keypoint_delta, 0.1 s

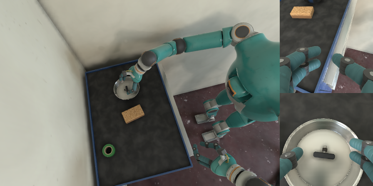R -148 821 434, -58 80 -15, -38 -11 92, 74, tips 0 -46 145, 12 44 147, -12 45 146. L 186 736 90, -48 62 62, 84 14 52, 17, tips 0 18 145, 12 -17 146, -12 -17 146. Camera 888, -8 90 42, 100 8 0

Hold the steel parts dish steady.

R500508500496498507502500492t500506500i500496499m500495500 L500500500504501502496500497t500500500i500500500m500500500
